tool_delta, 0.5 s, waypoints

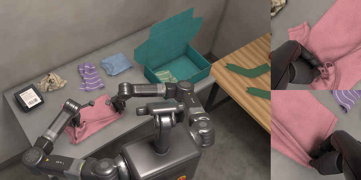R -40 1530 993, 20 94 -27, -57 33 75, 0, tips 15 40 124, 22 50 126, 4 48 126, -12 47 121, -28 49 109. L -260 1518 897, 13 94 -30, 37 -33 -87, 0, tips 13 -43 124, 22 -51 126, 3 -50 126, -13 -47 122, -28 -49 109. Base. Camera 1560, 3 80 60, 100 -3 0

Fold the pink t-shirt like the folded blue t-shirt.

R499504503501499500501t507544472i496472485m501485491r500500500 L497492506499500500500t509458471i496529484m502515491r500500500l500500500 B500500500
